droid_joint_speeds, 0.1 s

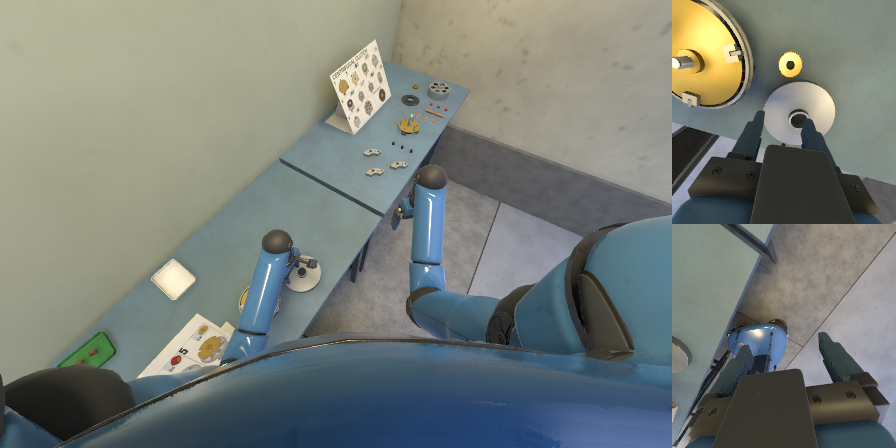R joints 15 11 104 0 -115 -15, 475 -324 179, 0 0 -100, 0 -100 0, 94. L joints -21 -2 103 0 -101 77, 402 94 87, 0 1 -100, 83 -55 0, 54. Torso joints 845. Base. Camera 97 -11 895, 50 -8 -86, -17 -99 0

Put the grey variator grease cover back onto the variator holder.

[-0.01, 0.00, 0.01, 0.00, 0.00, 0.01, 0.00, -0.15, 0.22, -0.48, 0.01, 0.24, -0.33, 0.43, 0.000, 0.000, 0.000, 0.00]
